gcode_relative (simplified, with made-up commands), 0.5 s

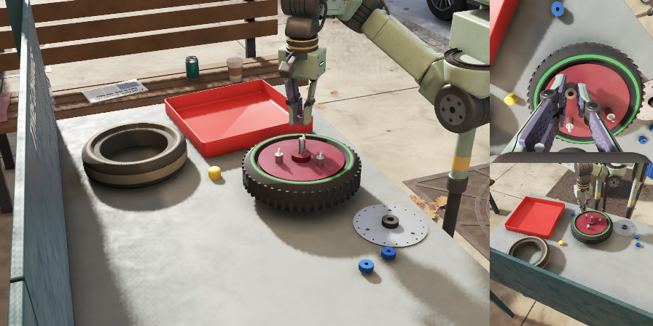R 591 -72 1025, 0 -1 -100, -67 74 0, 13. Camera 1036 962 1547, -25 -83 -49, -95 31 -4

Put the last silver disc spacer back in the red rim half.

G91 G1 X1.9 Y17.2 Z0.5 A0.0 B-0.1 C3.8 S0.2
